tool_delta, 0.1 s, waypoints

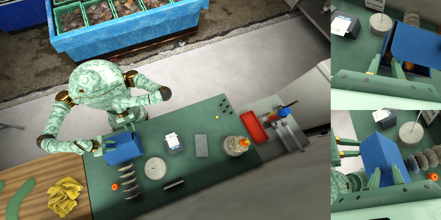R -351 971 125, 52 85 11, 20 1 -98, 32. L -261 1029 235, 25 73 -64, -92 -2 -38, 32. Base. Camera 1225, -3 94 35, 100 3 0

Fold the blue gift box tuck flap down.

R498497502500500500499 L501506446493499510500 B500500500
